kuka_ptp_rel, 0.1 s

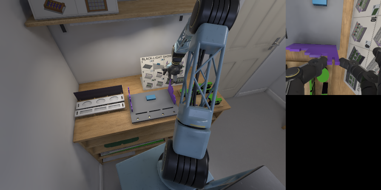R joints 36 41 7 99 -6 39 -15, 657 -354 1018, 2 0 -100, 98 -19 2, 22, tips 0 -24 175, 30 96 176, 0 21 177, -30 95 176. Torso joints 633. Base. Camera 11 174 1780, 59 -25 -77, -38 -92 0

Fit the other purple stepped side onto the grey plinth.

PTP_REL {A1 -0.06, A2 0.21, A3 -0.04, A4 -0.02, A5 -0.02, A6 -0.18, A7 0.04}
GRIP(6.9)
